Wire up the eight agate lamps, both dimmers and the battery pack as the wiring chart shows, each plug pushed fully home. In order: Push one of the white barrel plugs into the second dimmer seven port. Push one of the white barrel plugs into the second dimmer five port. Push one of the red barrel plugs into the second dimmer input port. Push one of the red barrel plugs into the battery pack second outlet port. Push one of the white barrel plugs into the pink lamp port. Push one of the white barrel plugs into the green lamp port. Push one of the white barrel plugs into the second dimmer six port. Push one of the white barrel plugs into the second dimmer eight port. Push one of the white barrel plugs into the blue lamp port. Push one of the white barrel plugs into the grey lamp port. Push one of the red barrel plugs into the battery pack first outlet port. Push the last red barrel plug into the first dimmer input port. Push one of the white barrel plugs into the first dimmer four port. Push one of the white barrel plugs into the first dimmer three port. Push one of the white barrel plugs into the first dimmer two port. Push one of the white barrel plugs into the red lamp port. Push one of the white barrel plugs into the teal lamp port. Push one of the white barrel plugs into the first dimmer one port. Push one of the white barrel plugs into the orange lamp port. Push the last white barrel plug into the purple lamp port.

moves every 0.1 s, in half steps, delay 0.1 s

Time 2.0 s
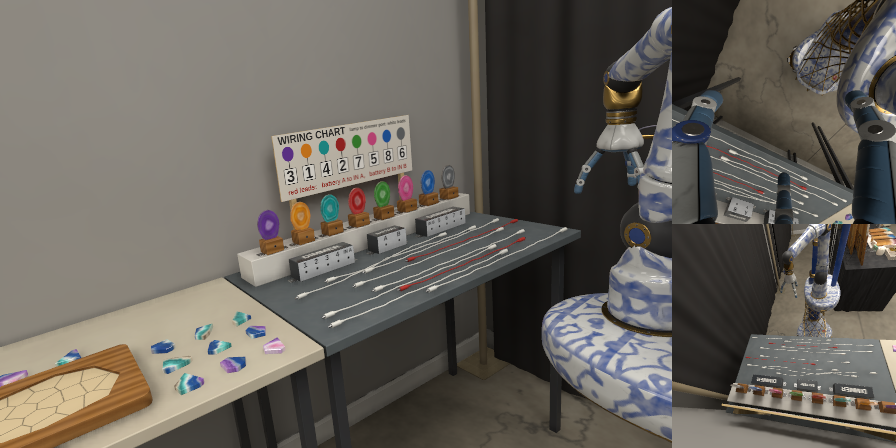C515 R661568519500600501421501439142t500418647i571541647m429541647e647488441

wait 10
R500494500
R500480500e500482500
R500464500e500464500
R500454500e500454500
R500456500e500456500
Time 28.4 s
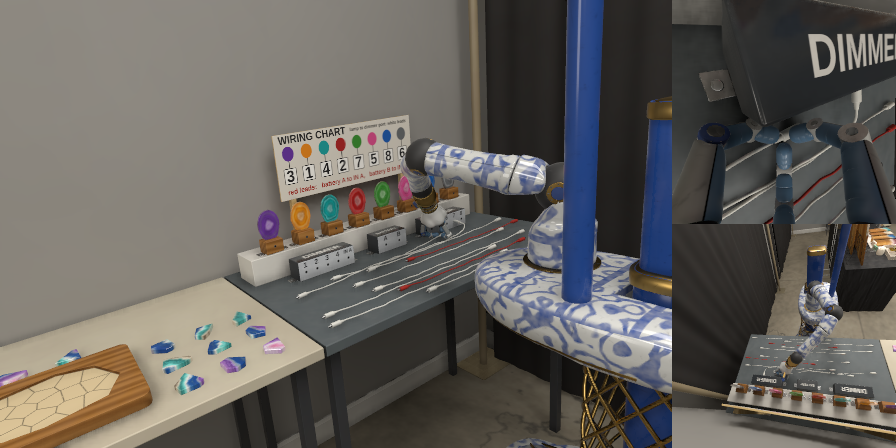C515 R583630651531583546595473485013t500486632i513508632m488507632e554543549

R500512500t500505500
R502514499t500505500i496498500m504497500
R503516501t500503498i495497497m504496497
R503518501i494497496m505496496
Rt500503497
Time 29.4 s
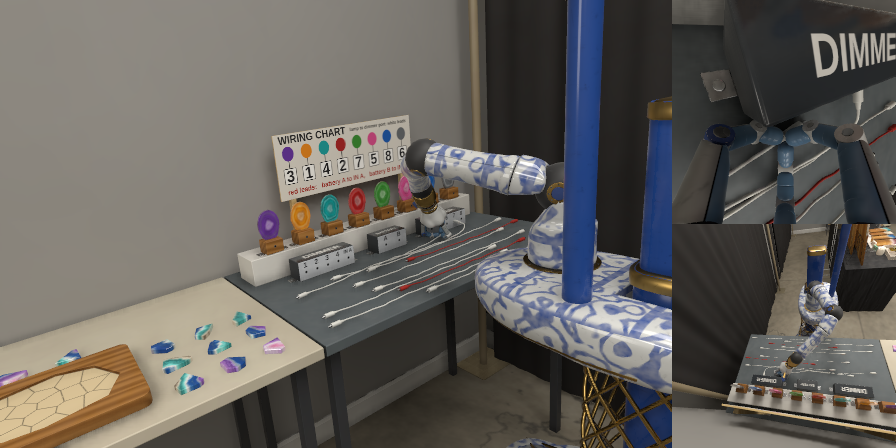C515 R582630651531583545595473484006t500490632i509505630m491507632e554543549

R500482500t500503498
R496470495t500504497i497499499m505495496
R493466495t500504497i497499499m506495496
R495478498t500505497i497498499
Rt500506496i496498498m507494494
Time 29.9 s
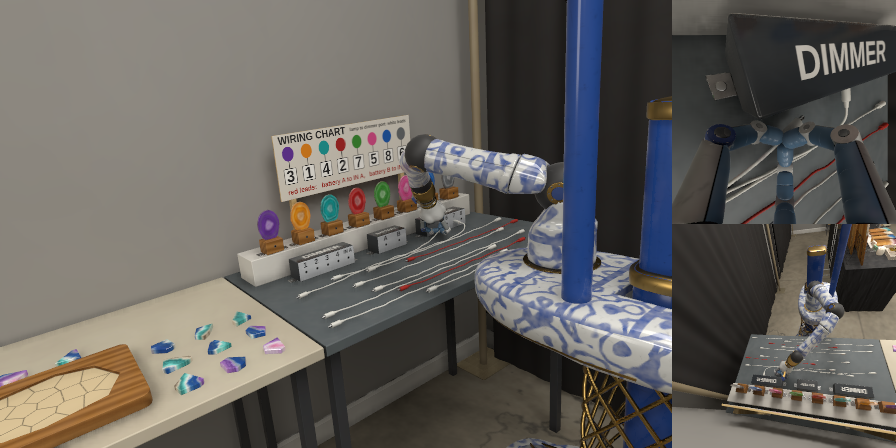C515 R582625650532583546595472485002t500490632i506503629m492506632e554540548

R500498500i495497498m508494494
Rt500507495i495497497m509493493
R502498499t500508495i494497496m510493492
R507488497500490500500i493496495m511492491
R514474491500476500500t500509494
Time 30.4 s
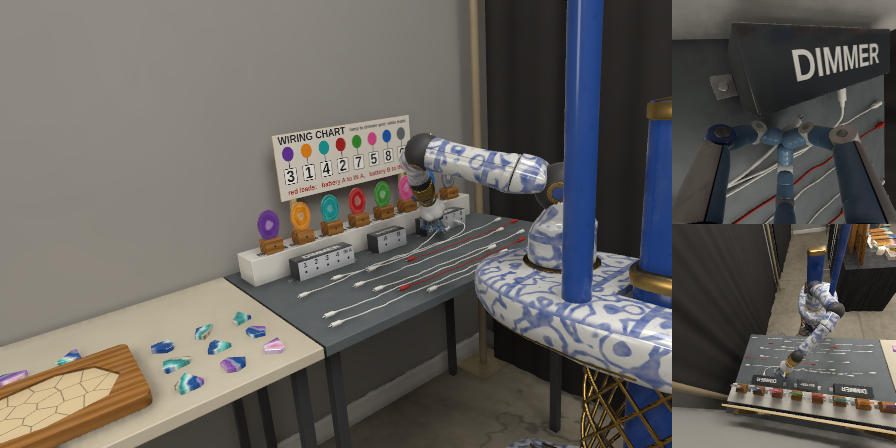C515 R582624650532583545595472485001t500490633i505503630m492506632e554539547

R524462486503460501500t500510493i492495494m512491490
R532460480501450502500i491495493m513491489
R539466475500446500500t500511492m514490488
R543476475500444500500i490494492
R537490480500444500500t500512491i489494491m515490487
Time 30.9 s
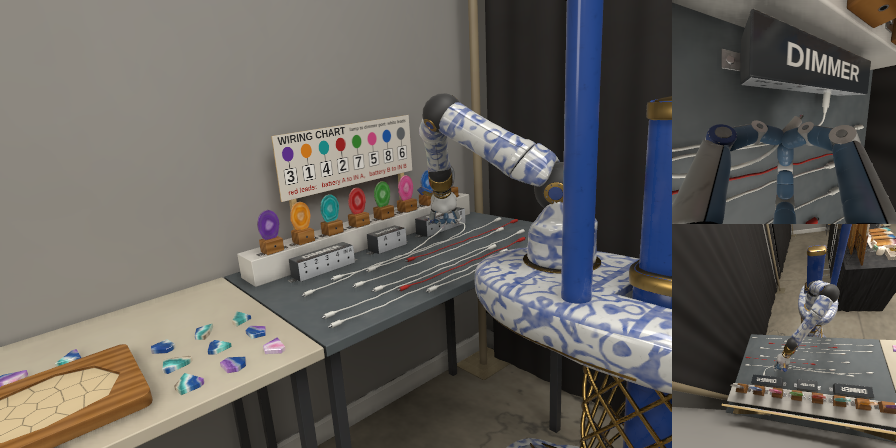C515 R588615646514582555594472518001t500491633i505503630m492506633e571513549

R532500489501444502500i488493491m515489486
R519516502501444502500t500513490i488493490m516489485
R509526518502444504500
R500538531500446504500t500514490i487492489m517488484
R496542538500452504500t500514489i486492488m518488483
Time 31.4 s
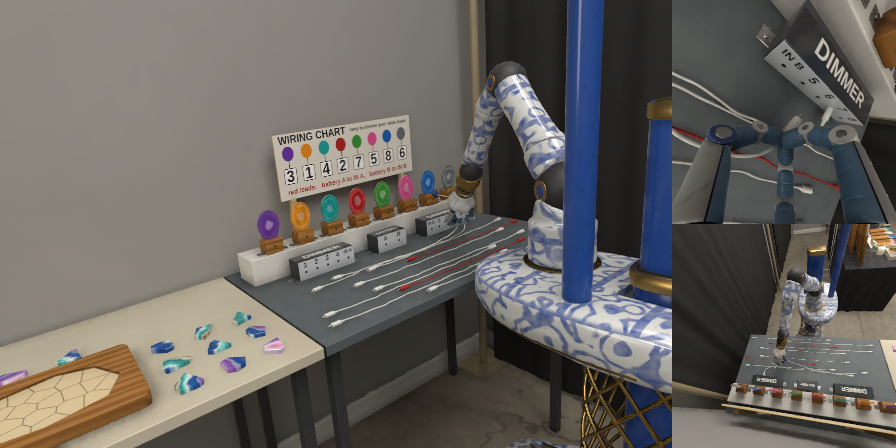C515 R594617645487581557574470561000t500491633i505503630m492506633e615503560

R494536529500464504500
R496526520500478504500t500515488i485491486m519487481
R498514510502488504500
R500508504501494502500t500516487i484490485m520486480
Rt500514489i486492488m518488483
